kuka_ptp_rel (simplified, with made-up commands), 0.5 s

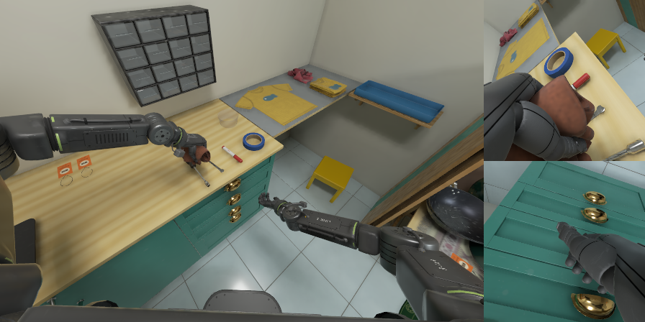R joints 38 35 -88 80 -38 -24 -60, 557 -105 822, 95 30 8, -2 29 -96, 0, tips 54 80 67, 20 68 88, 4 71 93, -11 65 89, -27 58 77. L joints 102 48 -122 98 90 -29 7, 562 170 1027, 0 0 -100, -73 68 0, 14, tips 14 -18 105, 18 -45 106, 3 -44 105, -11 -40 102, -24 -41 92. Torso joints 830. Base. Head 2 49. Camera 133 3 1497, 66 2 -75, 3 -100 0

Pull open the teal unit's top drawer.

R: PTP_REL {A1 -6.88, A2 -4.16, A3 3.33, A4 -1.87, A5 -20.62, A6 3.40, A7 -3.71}
L: PTP_REL {A1 -0.10, A2 -0.07, A3 0.00, A4 -0.12, A5 0.03, A6 0.06, A7 -0.07}
L: GRIP(0.0)
